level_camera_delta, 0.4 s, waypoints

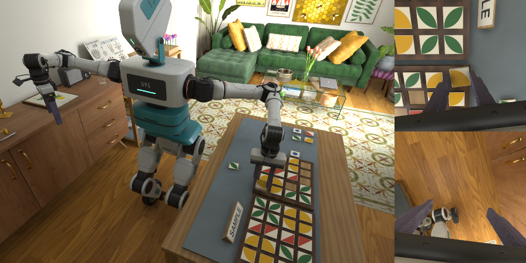R -660 578 949, 0 100 0, -66 0 75, 128. L 293 750 704, 0 100 0, -97 0 24, 44. Base. Camera 818, 1 57 82, 100 -2 0

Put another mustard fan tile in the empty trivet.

R500499499 L516508513500516500496 B500500500
